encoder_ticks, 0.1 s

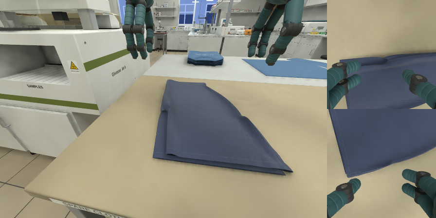R joints 90 42 -64 74 89 -97 50, 543 -131 404, 1 0 -100, 100 0 1, 60, tips 0 -39 145, 12 38 147, -12 38 146. L joints 98 48 -79 78 -81 88 50, 537 147 405, 1 0 -100, 100 0 1, 60, tips 0 39 145, 12 -38 146, -12 -38 146. Torso joints 487. Base. Head 13 33. Camera 196 19 455, 82 19 -54, 22 -97 0
3077,2530,1317,2896,3061,942,2622,60,0,-39,145,12,38,147,-12,38,146,3164,2596,1145,2937,1131,3049,2619,60,0,39,145,12,-38,146,-12,-38,146,487,0,0,2048,2194,2423

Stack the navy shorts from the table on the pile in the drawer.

3078,2528,1317,2895,3060,942,2623,60,0,-40,145,12,39,147,-12,38,146,3163,2598,1146,2937,1131,3049,2618,61,0,40,145,12,-38,146,-12,-38,146,486,8,-19,2057,2195,2423
